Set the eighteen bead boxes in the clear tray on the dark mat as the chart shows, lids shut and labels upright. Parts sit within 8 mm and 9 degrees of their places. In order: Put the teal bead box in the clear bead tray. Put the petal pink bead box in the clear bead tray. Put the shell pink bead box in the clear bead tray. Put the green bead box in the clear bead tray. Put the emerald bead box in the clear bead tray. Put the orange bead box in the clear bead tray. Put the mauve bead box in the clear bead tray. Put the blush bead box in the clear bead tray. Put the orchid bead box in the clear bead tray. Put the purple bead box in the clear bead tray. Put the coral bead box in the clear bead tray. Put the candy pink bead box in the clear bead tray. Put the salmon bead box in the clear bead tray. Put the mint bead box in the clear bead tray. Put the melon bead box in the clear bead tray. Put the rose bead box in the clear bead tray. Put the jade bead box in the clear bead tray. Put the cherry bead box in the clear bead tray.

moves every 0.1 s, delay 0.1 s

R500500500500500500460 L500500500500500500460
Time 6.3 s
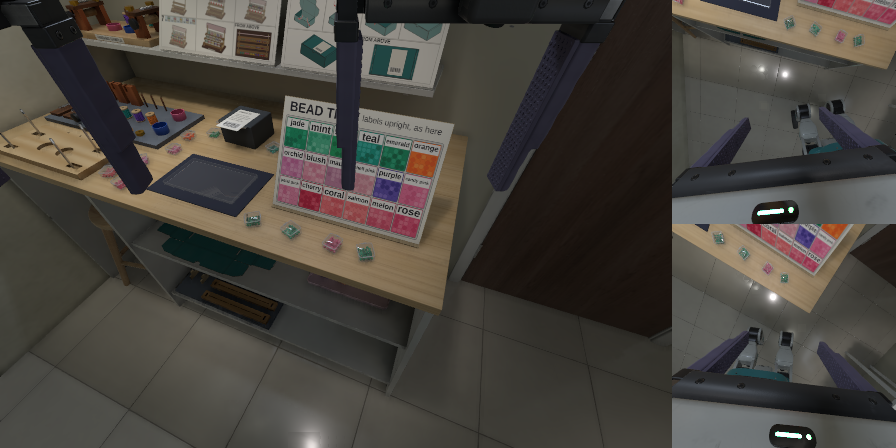C546 R521541308500600500600500500128e590485281 L438541307500600500600500500128e389481250

R500500500500500500460 L500500500500500500460
R500500500500500500460 L500500500500500500460
hold
R500500500500500500460
R500500500500500500463 L500500500500500500460
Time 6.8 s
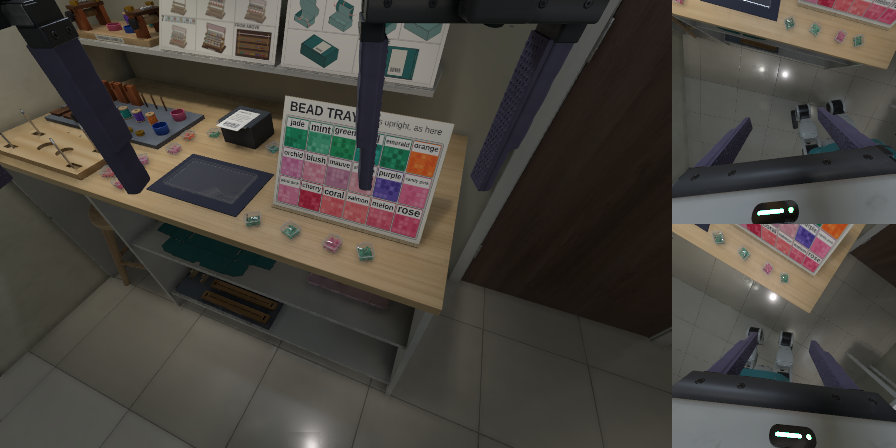C546 R521541308500600500600500500088e590485281 L438541307500600500600500500090e389481250

L500500500500500500461
hold
hold
hold
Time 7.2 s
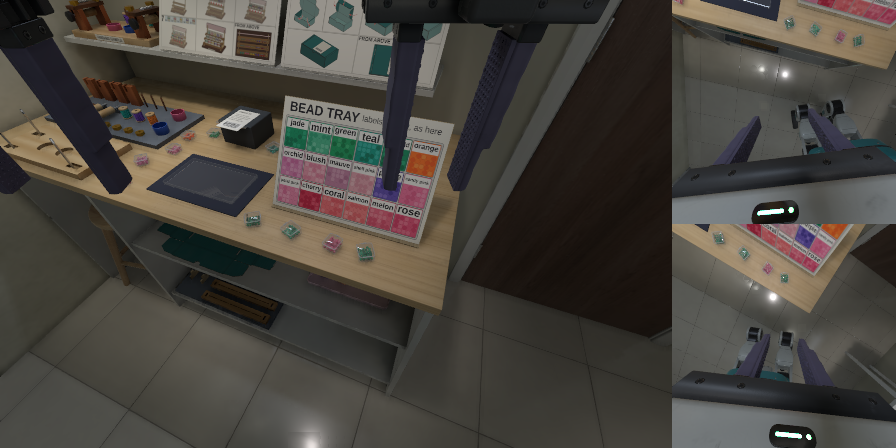C546 R521541308500600500600500500051e590485281 L438541307500600500600500500069e389481250

hold
hold
hold
L498500500
L495499500501498500500
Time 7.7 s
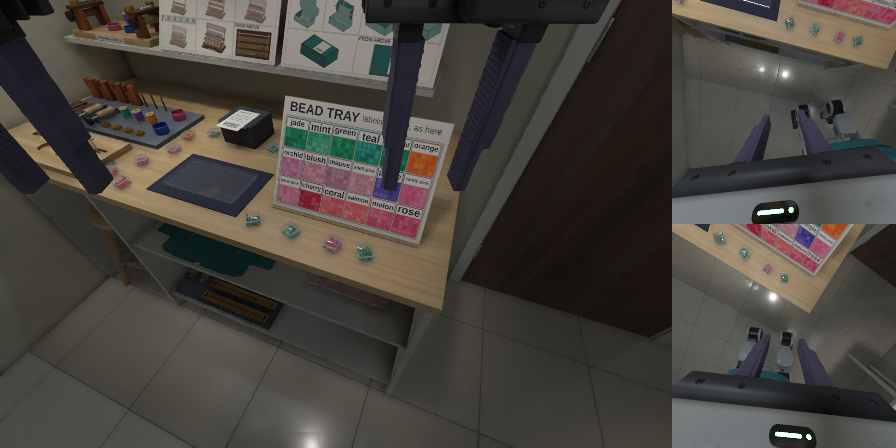C546 R521541308500600500600500500051e590485281 L437541307500600500600500501051e388481250

L493498500501497500500
L490497499501496500500e497500491
L488496499501495499500e496500488
L486496498502494499500e494502486
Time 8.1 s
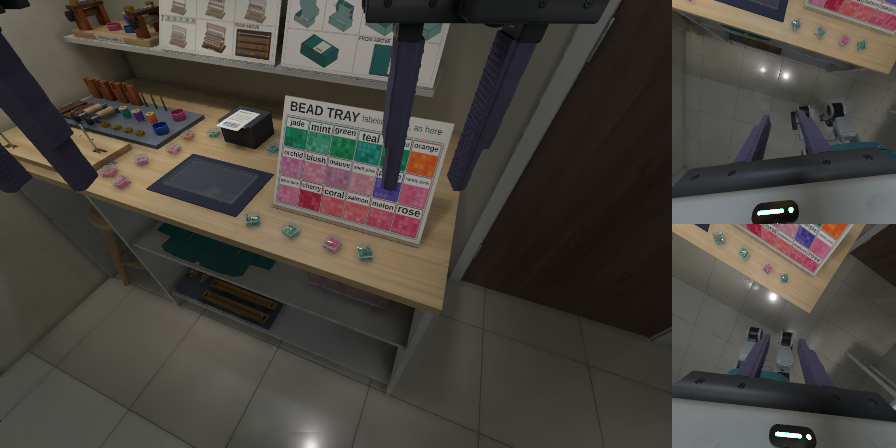C546 R521540308500600500600500500051e590485281 L433540306501600502600499506051e387482246

L483496498502494499500e492503484
L480495497502493498500e491504483
L479495496502492497500e490506481
L478497495503491497500e490508480
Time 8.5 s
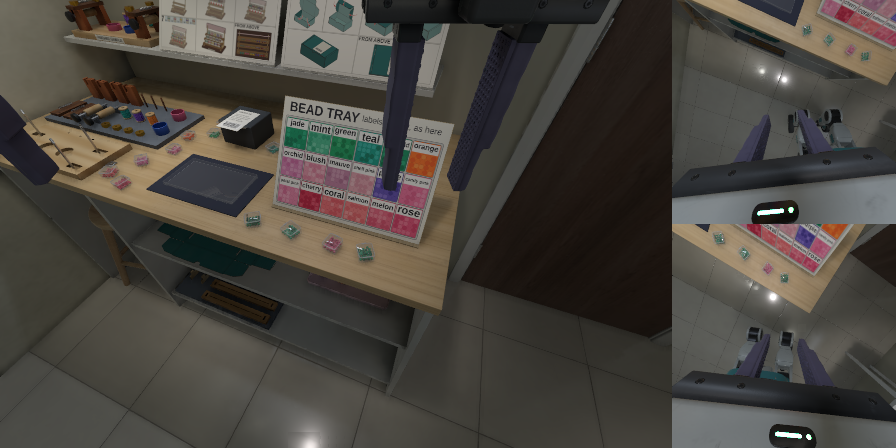C546 R521541308500600500600500500051e590485281 L424538305505600506598494519051e383484239

L478498495502491497500e490510480
L478499494502491496500e490511480
L478500493502491495500e489514479
L478502491502491495500e488517479
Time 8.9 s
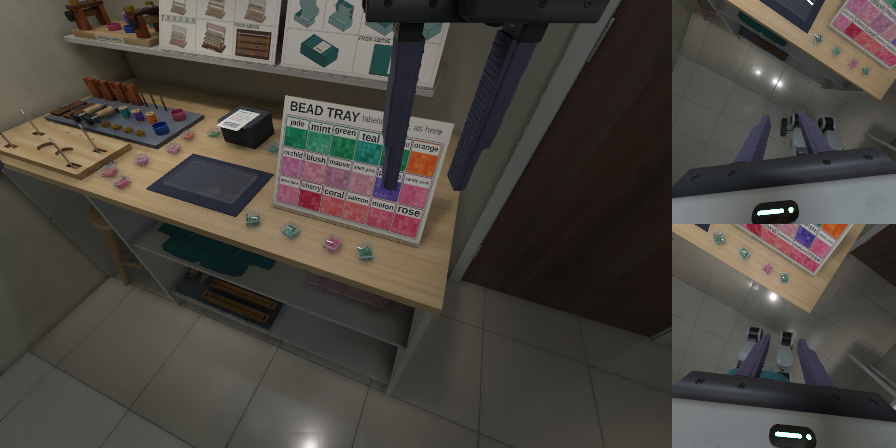C546 R521540308499600500600501500051e590485281 L414537302511599511594486532051e378490229

L480504491501491494500e488519481
L482506492501492493500e488520482
L485508492501493492500e488523484
L488510493501493492500e489525487
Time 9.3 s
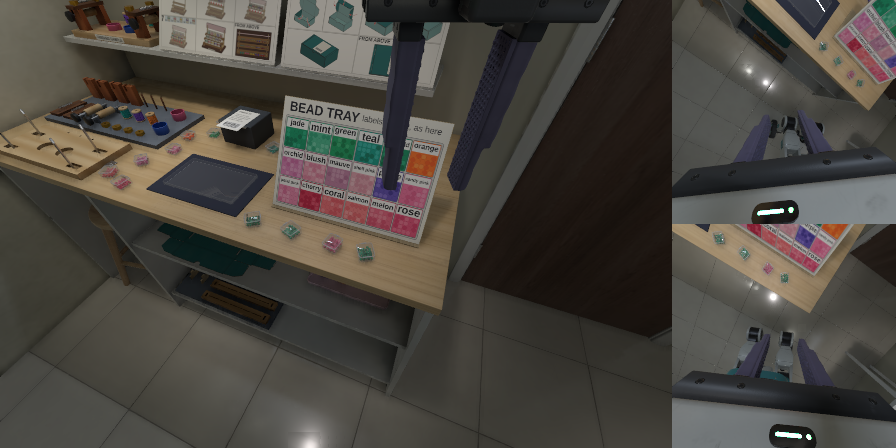C546 R521541308499600500600501500051e590485281 L407540298520597515588476541051e372500221

L491512494500494492500e490526490
L495513496500496491500
L499513497499498491500e490528498
L503514498499499491500e492526502
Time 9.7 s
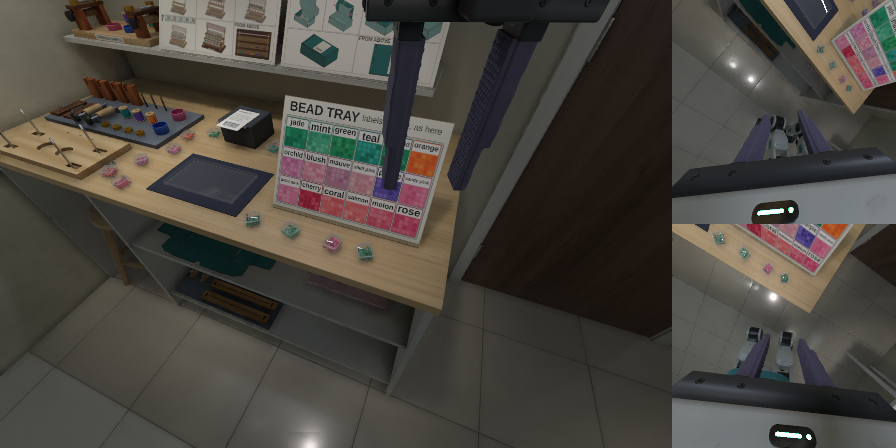C546 R521540308499600500600501500051e590485281 L405545296532593517581464547051e367513218

L507515500499500492500e493526505
L511514502499502492500e493528510
L514513504499504493500e494526515
L517511505498505494500e495523518
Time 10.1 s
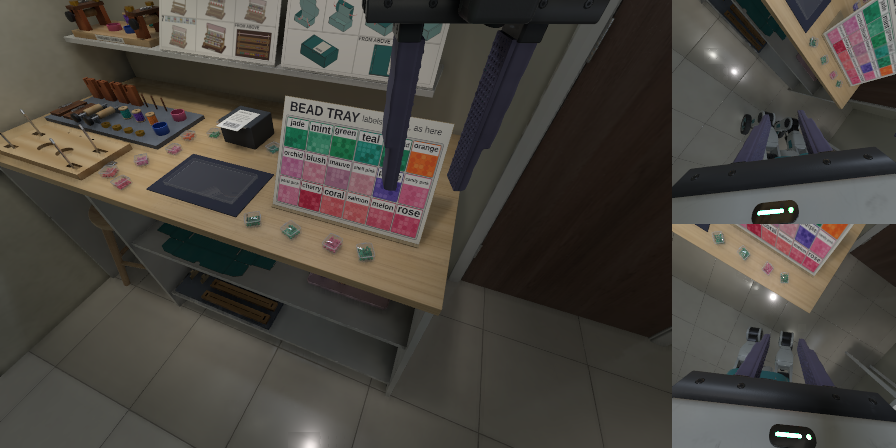C546 R521541308500600500600500500051e590485281 L410552298545588514577453544051e364524221

L520510505498505496500e496520521
L521508506499506497500e497516523
L522506506499507498500e499513524
L522505505499508499500e501509526
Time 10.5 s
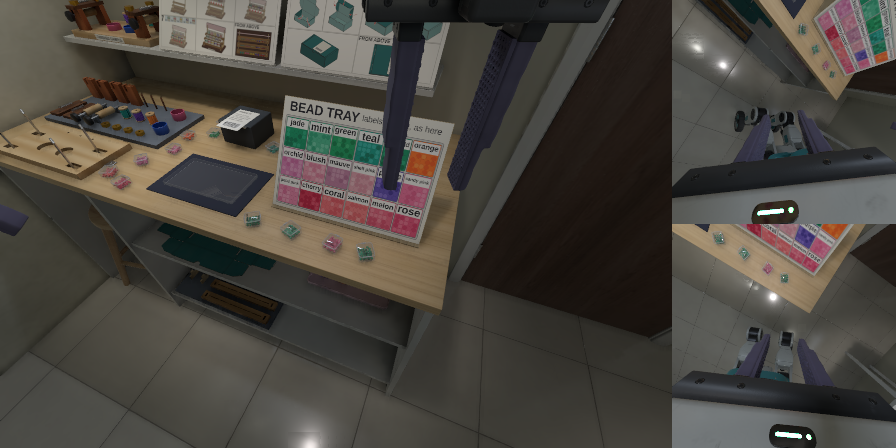C546 R521540308500600500600500500051e590485281 L419555300550586508578451539051e363532231

Re499499500 L522504505499508501500e502504526
L521502504499508503500e504500525
Re499500500 L521501504499508504500e504495527
L519501504499507505500e506491525
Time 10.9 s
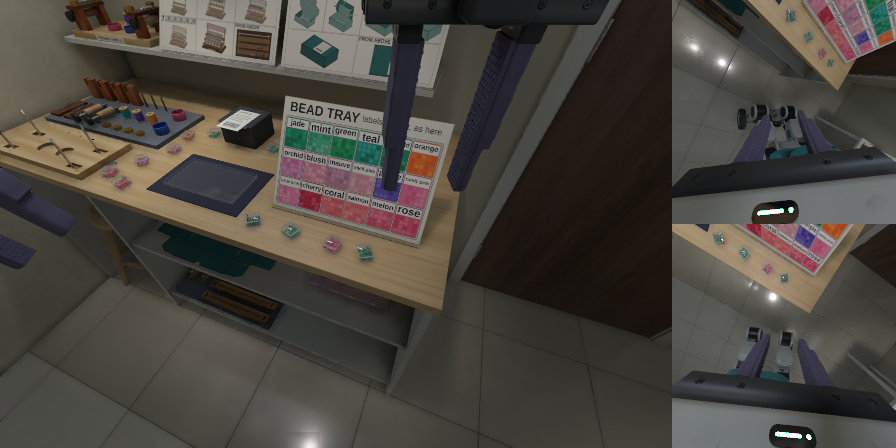C546 R521541308500600500600500500051e590485281 L428557302547588500584455530051e364532243

L515500503500507506500e506488521
L513499502501506508500e506486519
L510498501501505508500e507484517
L508498501500504508500e507483515
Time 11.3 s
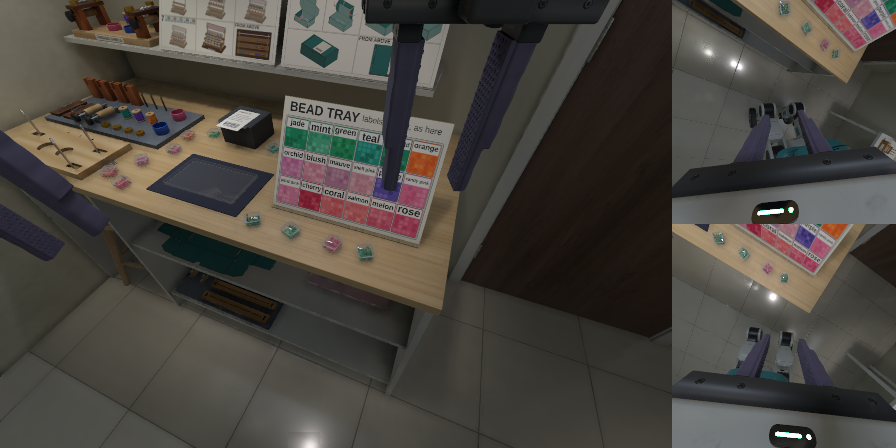C546 R521540308500600500600500500051e590485281 L433556303537593497591465522051e367526252

L505498502501504509500e507482513
L503498502501503509500e507481510
L501498501501502509500e507481508
L499497501501501509500e507482506
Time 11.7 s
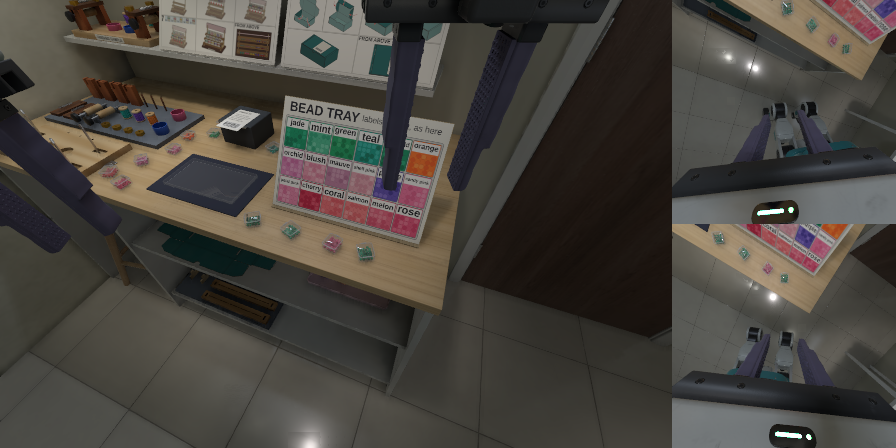C546 R521541308500600500600500500051e590485281 L435555304522598496596479517051e370518256

L498497501501501509500e507482505
L497496501502501508500e506483502
L496496501502500507500e505484500
L496497500501499507500e505486500
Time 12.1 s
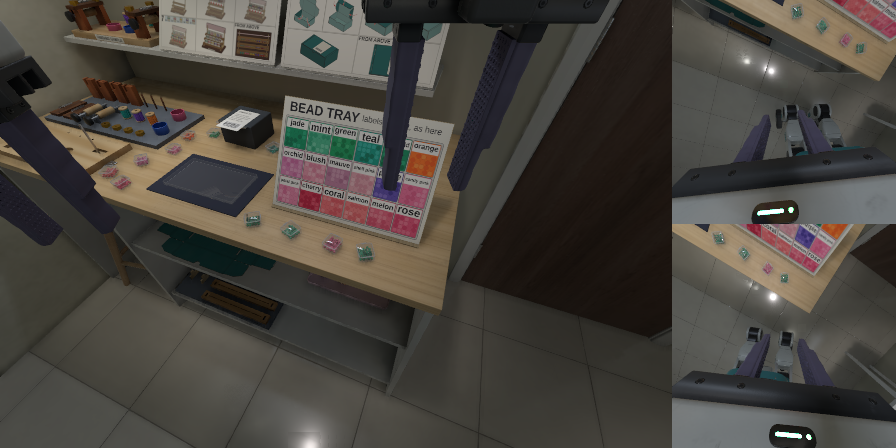C546 R521541308500600500600500500051e590485281 L433554304510600498598491516051e373510258

L496497500501499506500e505488500
L496497501501500505500e504489499
L496497501501500504500e504490499
L497498500501499504500e503492499
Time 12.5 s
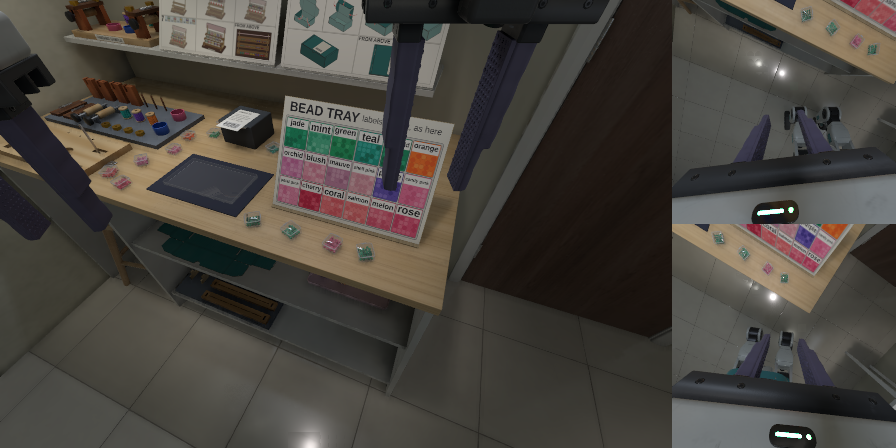C546 R521541308500600500600500500051e590485281 L432553304503600499599497517051e375505257

L498498500
L498499500500500501500
L499500501500500501500
hold
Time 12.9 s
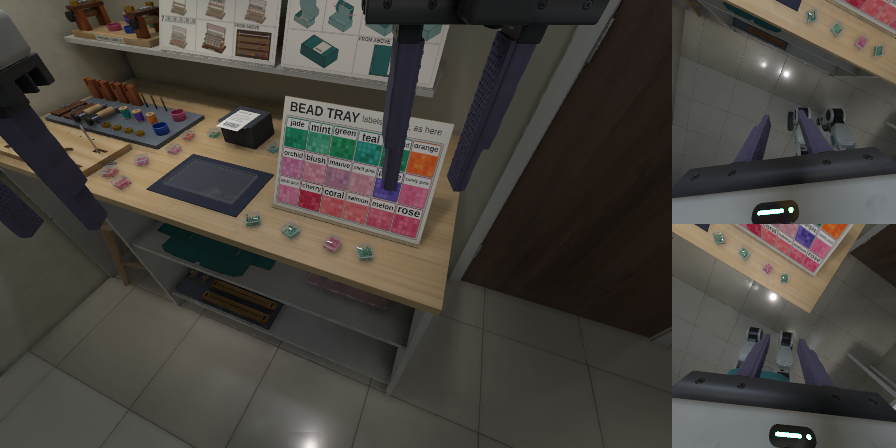C546 R521541308500600500600500500051e590485281 L431552304500600500598500517051e376504258

hold
hold
B500500501
B501500505
B502500513
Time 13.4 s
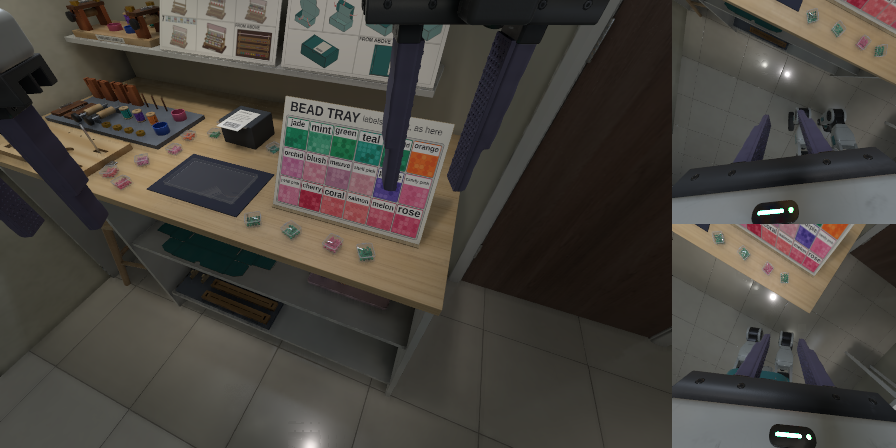C546 R521541308500600500600500500051e590485281 L431552304500600500598500517051e376504258

B503500522
L499500499 B504500530
B505500538
R499500500 B506500545
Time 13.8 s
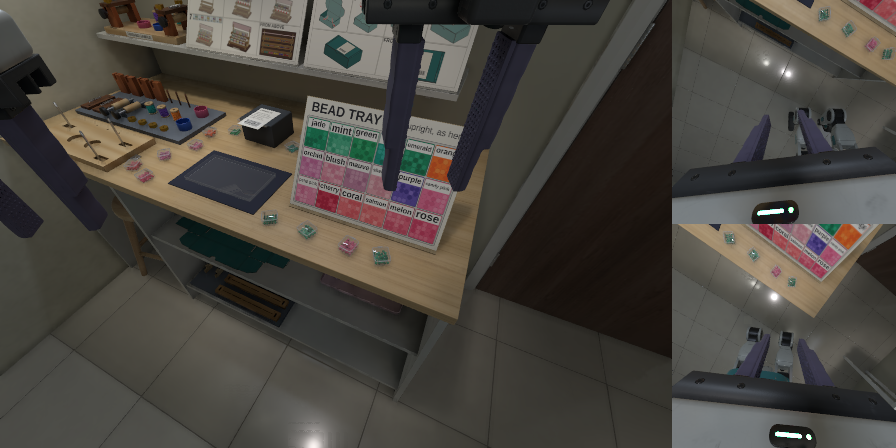C546 R521541308500600500600500500051e590485281 L431552304500600500598500517051e375504257

B507501552
B508501558
L499500500 B509500563
B510500568
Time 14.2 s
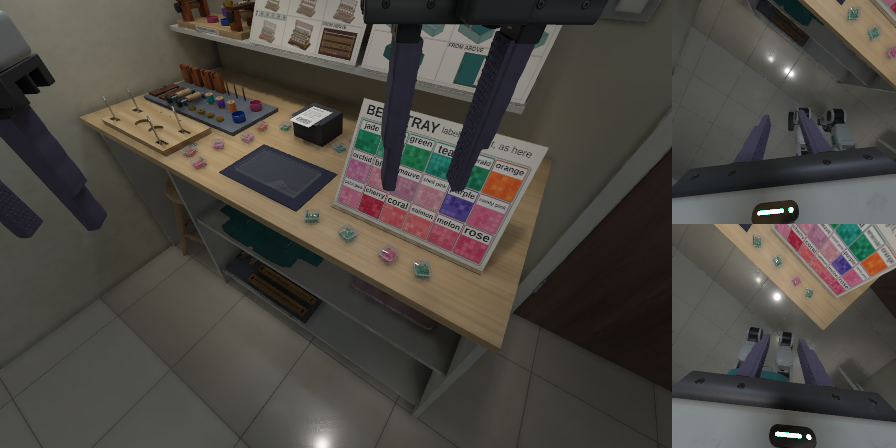C546 R521541308500600500600500500051e592485278 L431552304500600500598500517051e376504260

B511501573
B511501576
R499500500 B511501579
B511501580
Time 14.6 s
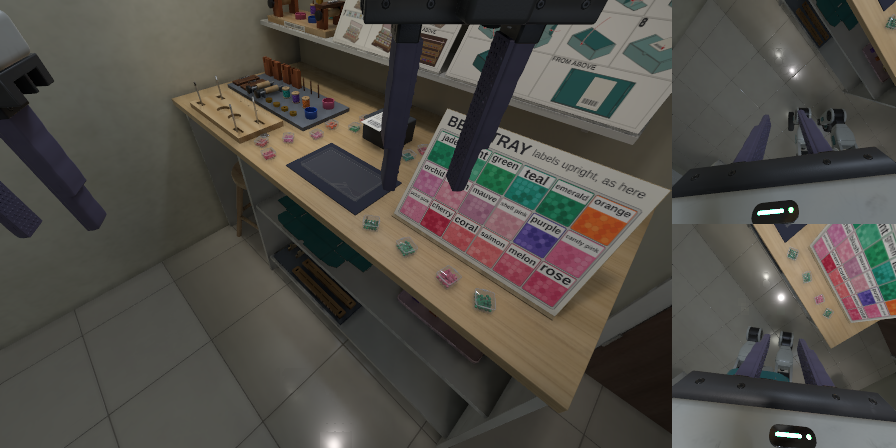C546 R521541308500600500600500500051e590485281 L431552304500600500598500517051e375504257

B511501581
B511501581
B511501581
B511501579
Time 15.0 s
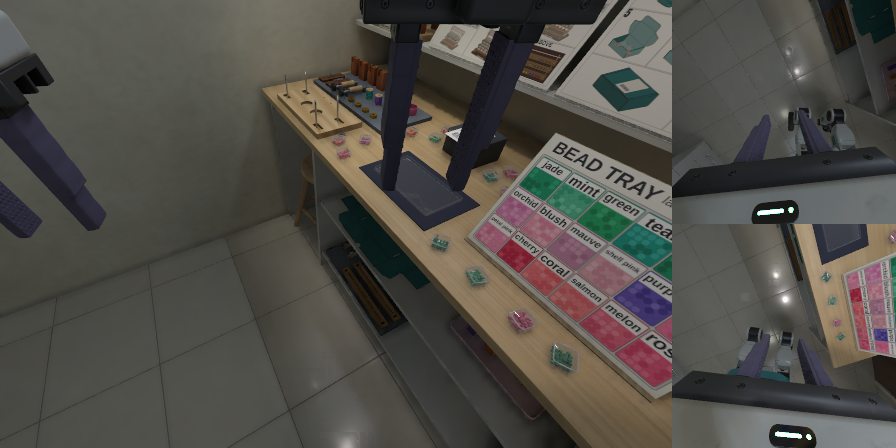C546 R520541308500600500600500500051e590485281 L431552304500600500598500517051e375504257

B510500576
B510500572
B510501568
B509501563
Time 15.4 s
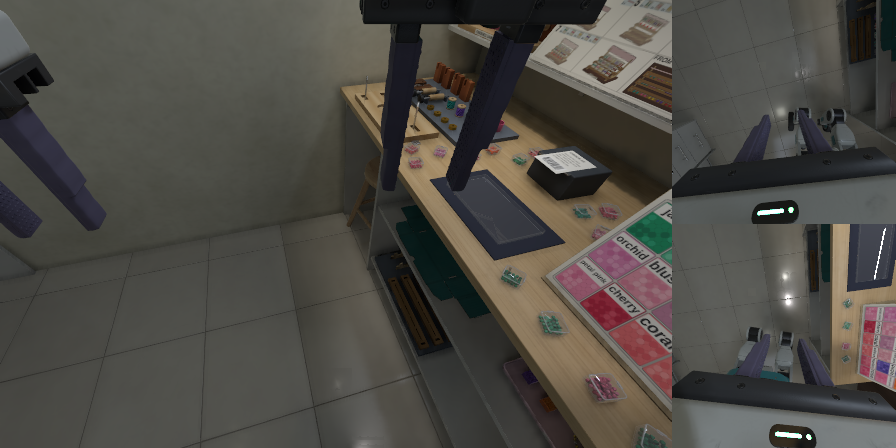C546 R520541308500600500600500500051e590485281 L431552304500600500598500517051e375504257

B508500558
B507500552
R501500500 B506500545
B505500537
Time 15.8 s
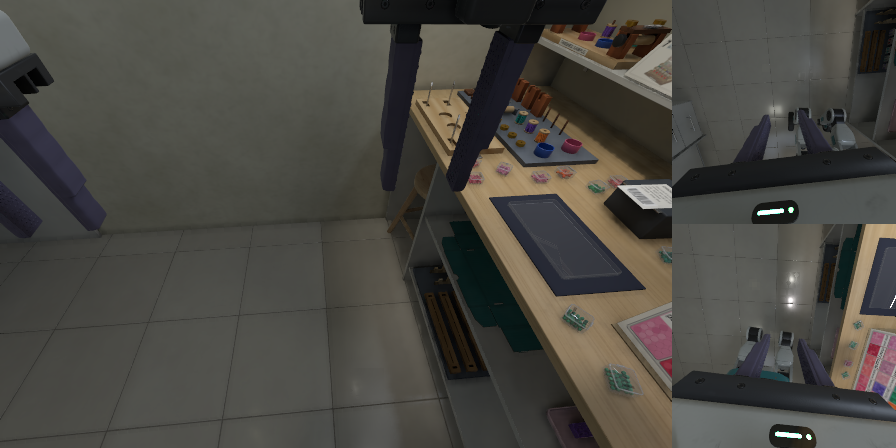C546 R521541308500600500600500500051e590485281 L431552304500600500598500517051e375504257

B504500529
B503500521
L501500500 B502500513
R501500500 L501500501
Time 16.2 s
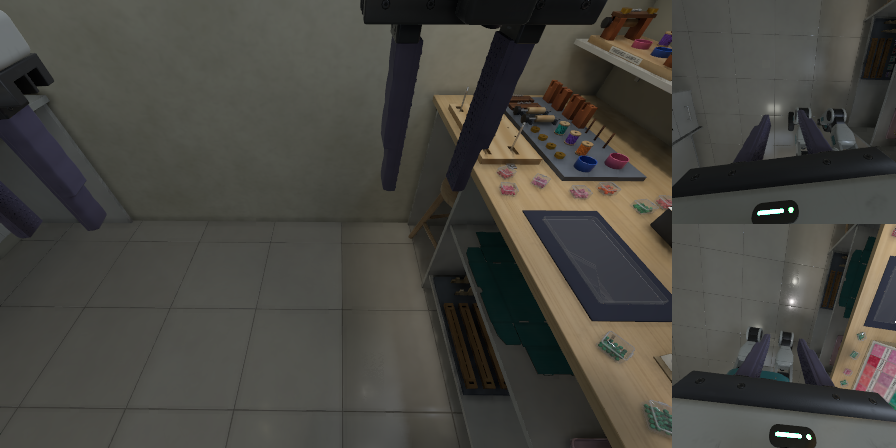C546 R521541308500600500600500500051e590485281 L431552304500600500598500517051e376504258

B505500500
B512500498
B521500497
B529500495
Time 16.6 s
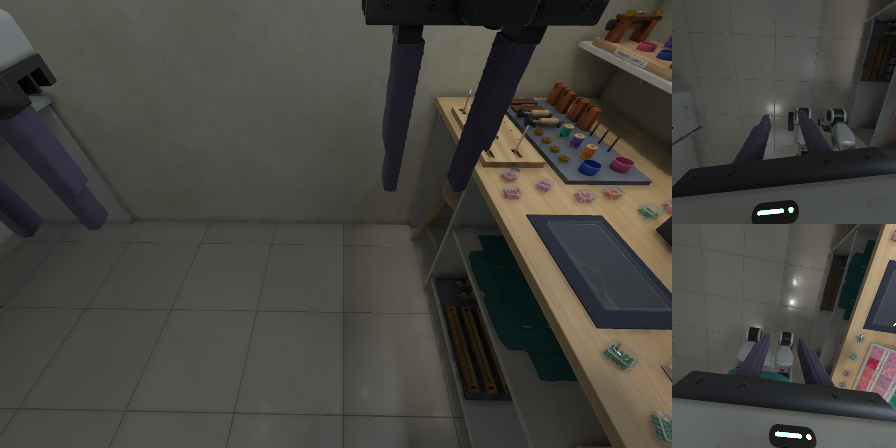C546 R521541308500600500600500500051e590485280 L431552304500600500598500517051e376504256

B537500493
B544500492
B551500491
B556500490
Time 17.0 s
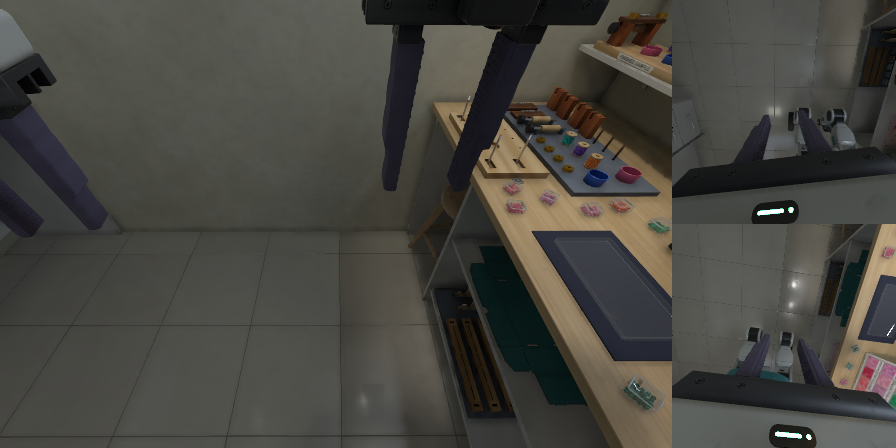C546 R521541308500600500600500500051e590485279 L431552304500600500598500517051e375504254

B561499489
B564499489
B567499488
L500500500 B568499488
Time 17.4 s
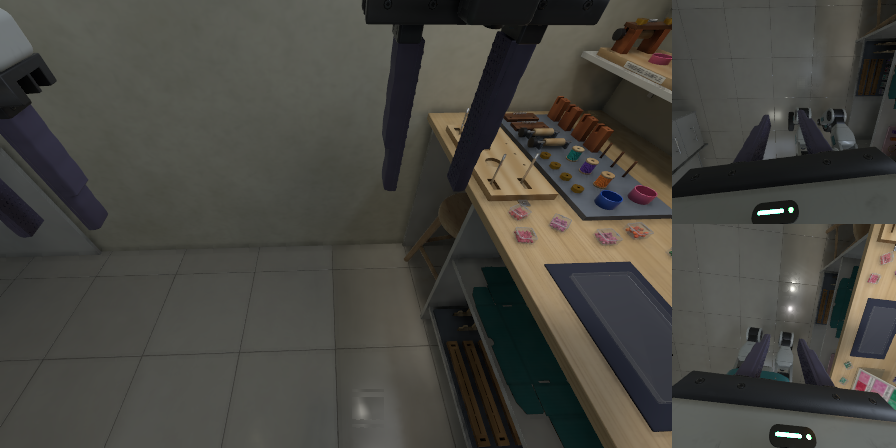C546 R521541308500600500600500500051e590485281 L431552304500600500598500517051e376504258

B569499488
B568499488
B567500488
B564500488
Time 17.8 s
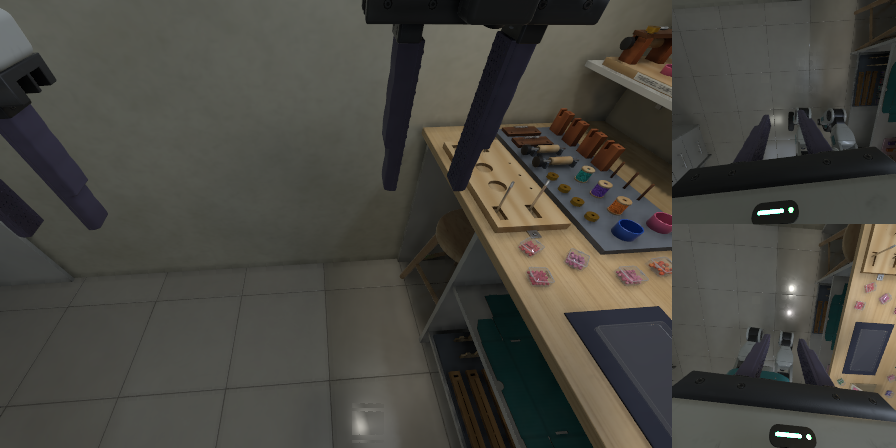C546 R521541308500600500600500500051e590485281 L431552304500600500598500517051e376504258

B560499489
B555499490
B550500491
B543500492
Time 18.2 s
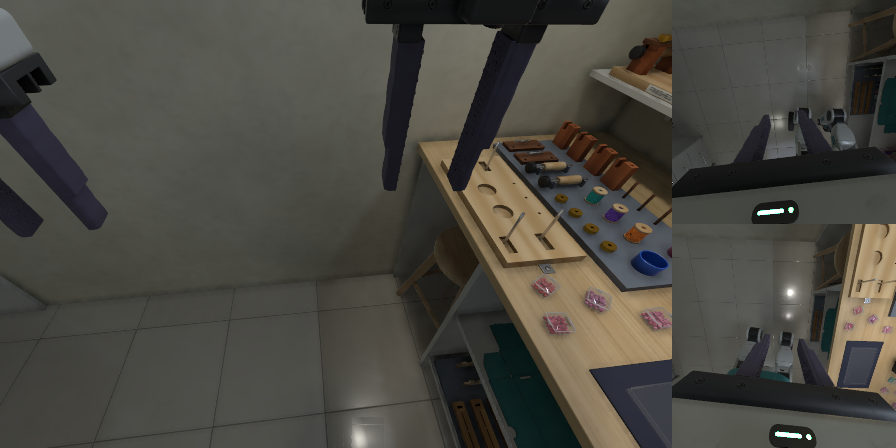C546 R521541308500600500600500500051e590485281 L431552304500600500598500517051e375504257

B536500494
B528500495
B520500496
B512500498
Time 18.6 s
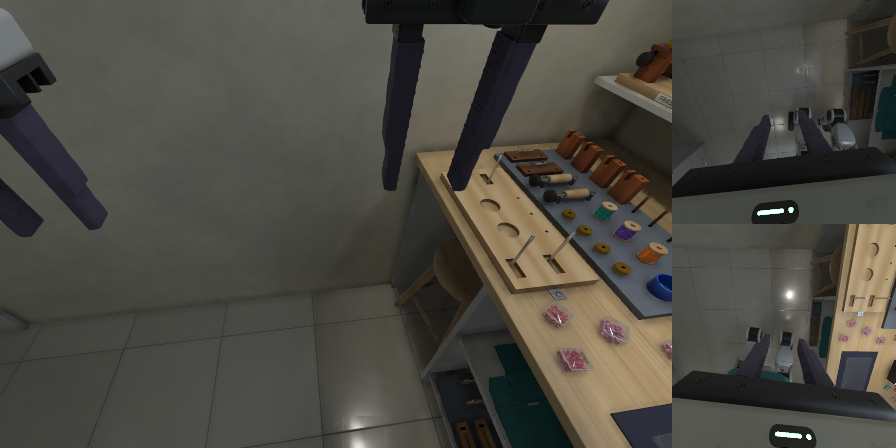C546 R521541308500600500600500500051e590485281 L431552304500600500598500517051e376504257

B505500499
B501500495
B501500488
B502500481
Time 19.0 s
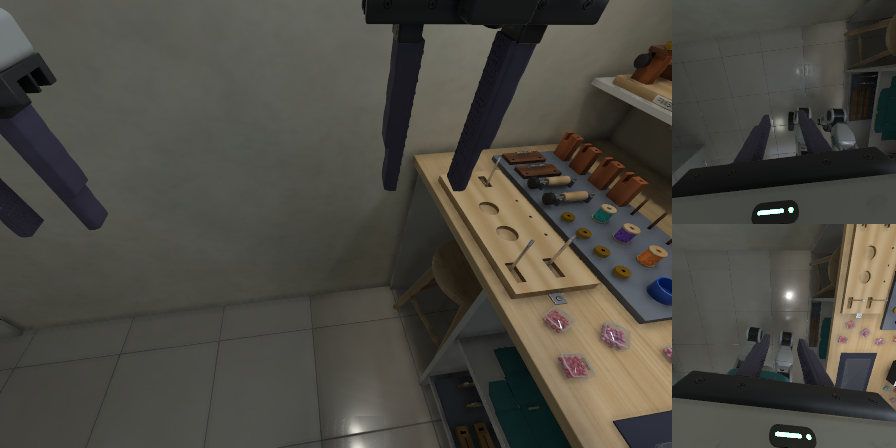C546 R521541308500600500600500500051e590485282 L431552304500600500598500517051e375504257

B504500473
R501500500 B505500466
L501500501 B506499459
B506499453
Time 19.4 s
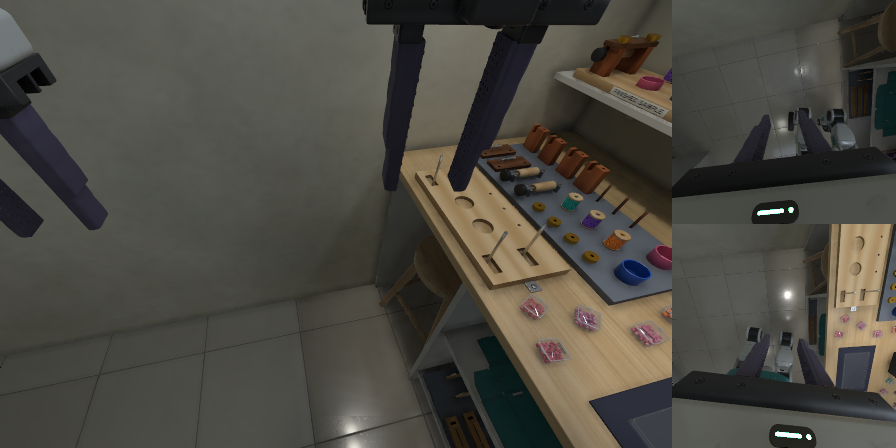C546 R521541308500600500600500500051e591485281 L431552304500600500598500517051e376504258

B507500447
B508500442
R500500500 L500500500 B509500437
B509499432
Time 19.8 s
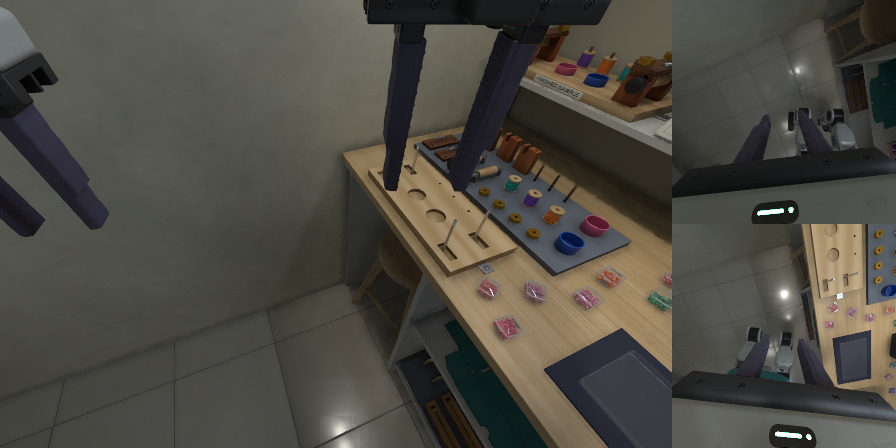C546 R521541308500600500600500500051e591485281 L431552304500600500598500517051e376504258

B509499428
B509499425
B510500422
B510499420
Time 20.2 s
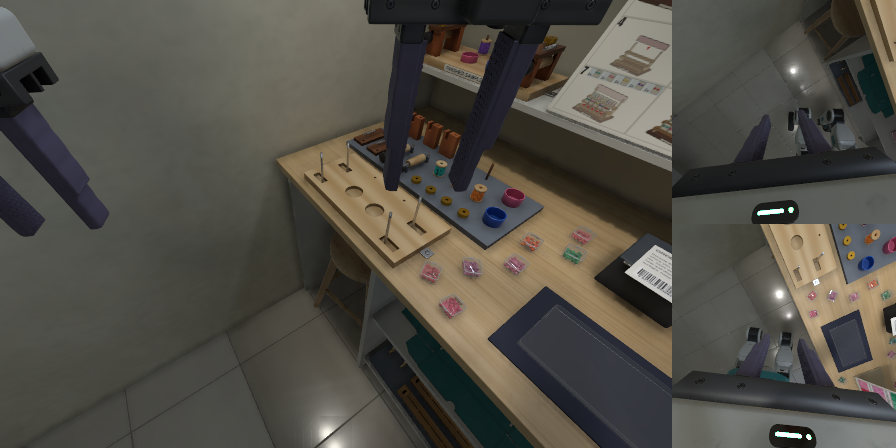C546 R521541308499600500600501500051e589485283 L431552304500600500598500517051e375504253

B511499418
L501500500 B511499418
B511499418
B510499419
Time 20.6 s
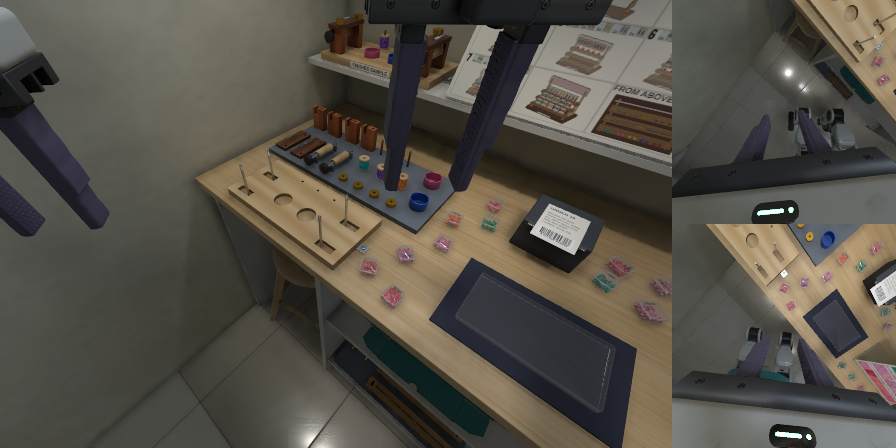C546 R521541308499600500600501500051e589485283 L432552304500600500598500517051e375504253

B510500420
B510500422
B510499424
B509499428
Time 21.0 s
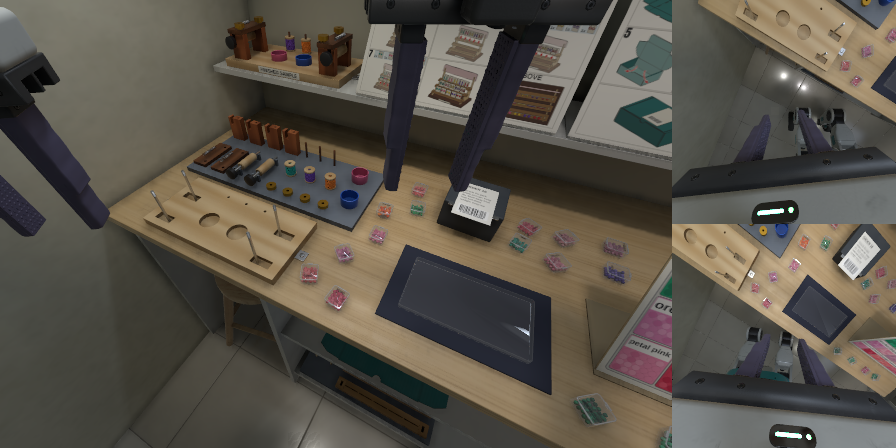C546 R521541308499600500600501500051e591485281 L432552304500600500598500517051e376504258

B509499432
B508500436
B508500441
B507500447
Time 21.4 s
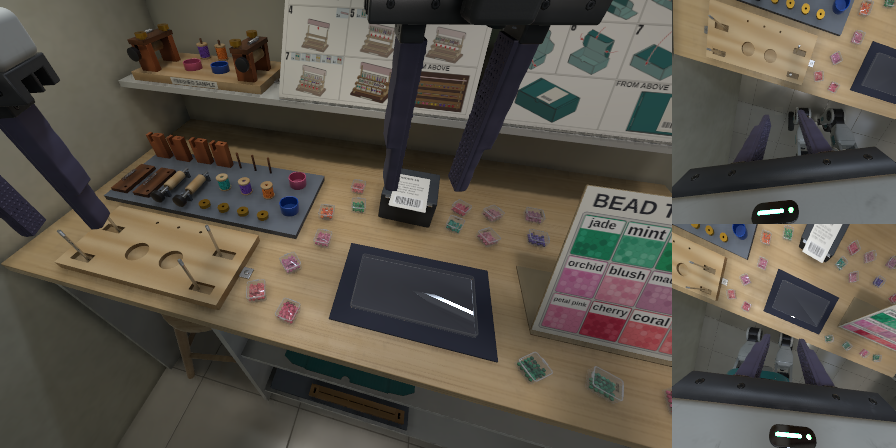C546 R521541308499600500600501500051e589485282 L432552304500600500598500517051e375504255

B506499453
B505499459
L499500499 B504500466
B504500473
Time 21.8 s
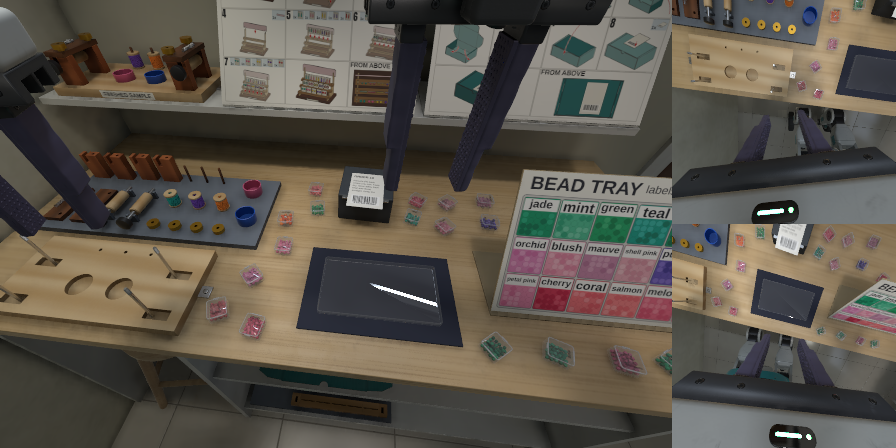C546 R521541308499600500600501500051e590485281 L431552304500600500598500517051e376504258

B503500480
R499500500 B502500487
hold
L499500499
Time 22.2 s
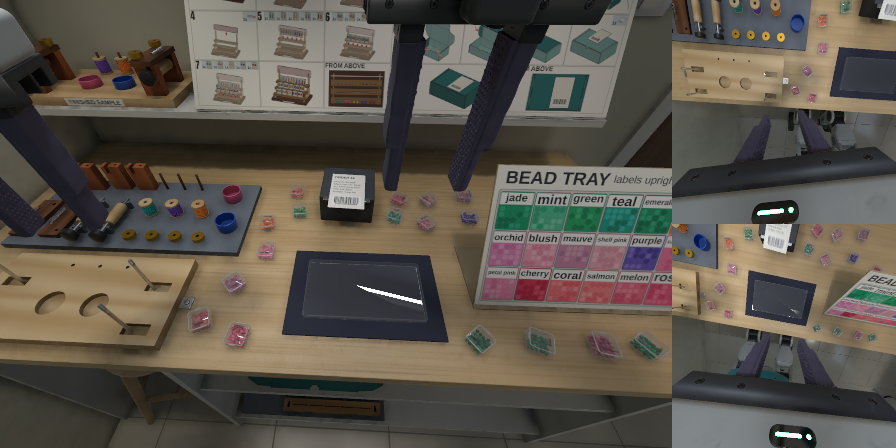C546 R521541308500600500600500500051e590485281 L431552304500600500598500517051e376504258

hold
hold
hold
R500505504500504500500 L504506504
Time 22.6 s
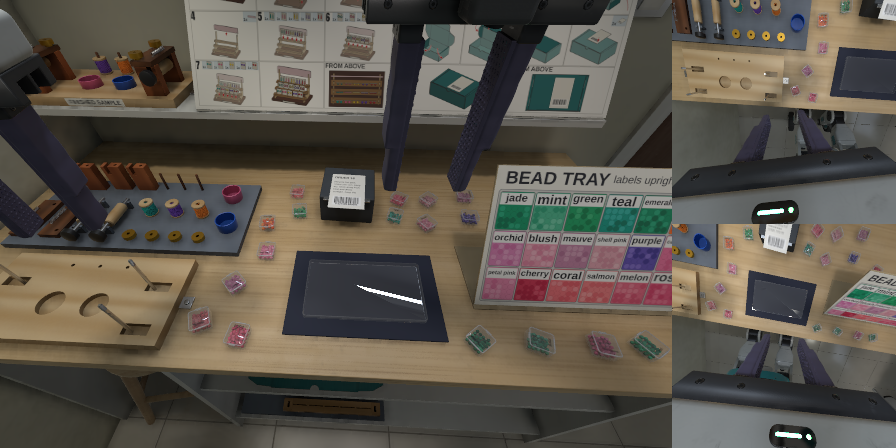C546 R521541308500600500600500500051e590485281 L431552304500600500598500517051e376504258

R500511510500510500500 L508513510
R501520520500519500500 L515524519499502500500
R503529529500527500500 L521534527499503500500
R505536537500532500500e494509511 L525542533498504499500
